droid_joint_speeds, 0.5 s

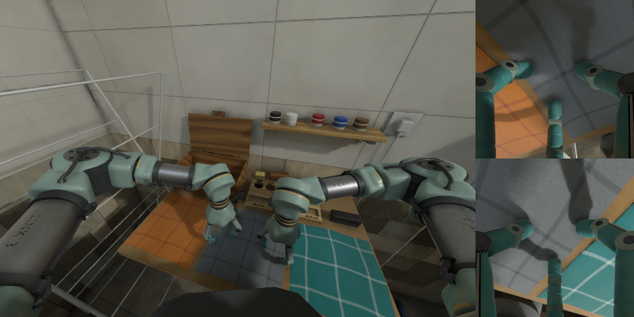R joints 92 39 -102 129 -126 96 -8, 373 -149 16, 0 0 -100, -34 -94 0, 54, tips 0 -35 146, 31 17 146, -30 17 146. L joints 95 18 -105 107 -116 90 -48, 438 30 17, 0 0 -100, -34 -94 0, 54, tips 0 35 146, 31 -18 146, -31 -18 147. Torso joints 297. Base. Head -3 33. Camera 115 -6 532, 83 -5 -55, -6 -100 0

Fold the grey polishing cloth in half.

[-0.01, 0.00, -0.01, -0.01, -0.01, -0.01, -0.02, 0.61, 0.000, 0.000, 0.000, 0.000, 0.000, 0.000, 0.000, 0.000, 0.000, -0.01, 0.00, -0.01, -0.01, -0.01, -0.01, 0.00, 0.62, 0.000, 0.000, 0.000, 0.000, 0.000, 0.000, 0.000, 0.000, 0.000, 0.000, 0.000, 0.000, 0.000, 0.00, 0.00]
